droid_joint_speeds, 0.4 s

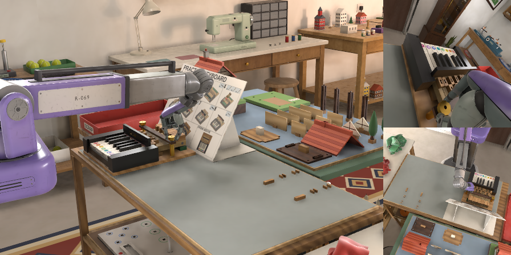R joints -16 84 206 32 -102 -116, 619 255 95, 0 -1 -100, -69 72 0, 4, tips 15 31 122, 15 66 123, 7 33 78, -8 30 70, -16 31 62. Torso joints 687. Base. Camera -86 -1384 714, 41 86 -31, 90 -44 -4

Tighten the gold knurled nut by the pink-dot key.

[0.05, -0.04, -0.219, 0.10, 1.22, 1.63, 1.00, 0.003, 0.025, -0.011, 0.003, -0.024, -0.008, 0.000, 0.000, -0.012, 0.001, -0.001, -0.010, 0.000, 0.002, -0.007, 0.000, 0.000, 0.000, 0.000]
